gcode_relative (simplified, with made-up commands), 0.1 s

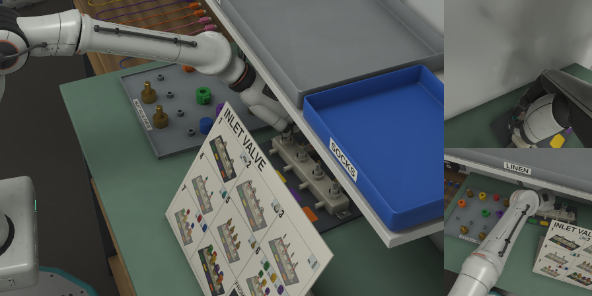R 814 42 85, 32 32 -89, 73 -69 2, 0, tips 21 52 176, 23 79 178, 9 64 89, -14 60 80, -31 60 72. Base. Camera 407 -1131 1130, 14 72 -68, 98 -22 -3

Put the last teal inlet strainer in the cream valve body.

G91 G1 X10.1 Y-10.2 Z-0.8 A-0.6 B0.8 C0.4 S0.4
